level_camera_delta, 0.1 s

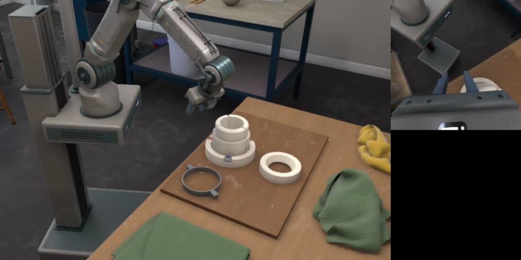R 6 638 1116, -29 83 48, 84 -1 54, 37. Base. Camera 1615, 0 54 84, 100 -1 0

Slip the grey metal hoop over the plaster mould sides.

R484498499502473502500 B500500500
